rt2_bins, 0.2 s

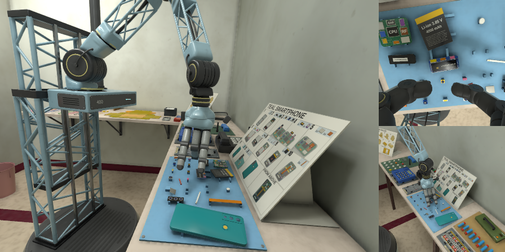R 625 -109 76, 1 1 -100, 6 -100 0, 29, tips 0 -28 158, 30 122 160, 0 25 160, -30 124 158. Camera 740 -684 314, -25 94 -22, 96 27 6

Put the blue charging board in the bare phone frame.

0 132 131 129 127 129 59 206 128 128 128 128 128 128 128 128 128 128 127 128
